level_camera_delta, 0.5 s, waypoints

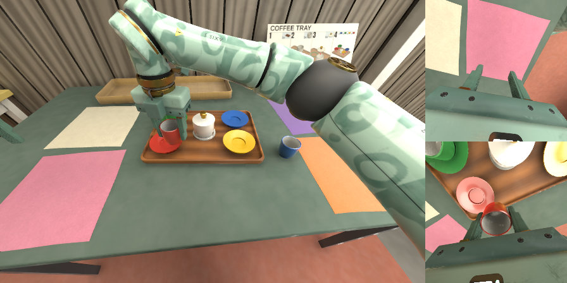R -106 253 275, 1 100 -1, 97 -1 -22, 53. L -408 206 175, -1 100 2, 10 2 -99, 56. Base. Head -6 46. Camera 353, 0 72 70, 100 0 0

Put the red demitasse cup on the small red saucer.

R459515536501496501492 L500500500500500500500 B500500500 E500500
